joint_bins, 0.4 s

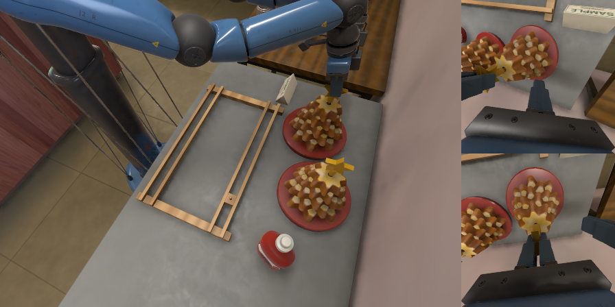R joints -28 51 51 -8 -88 31, 692 71 220, 26 -2 -97, 7 100 0, 12. L joints 4 44 57 22 -97 -8, 699 176 196, 8 -37 -92, 15 92 -36, 0. Torso joints 827. Base. Camera 553 -456 712, -16 45 -88, 96 28 -3

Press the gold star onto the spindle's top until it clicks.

128 129 124 128 130 128 0 128 129 124 128 130 127 0 129 128 128 128
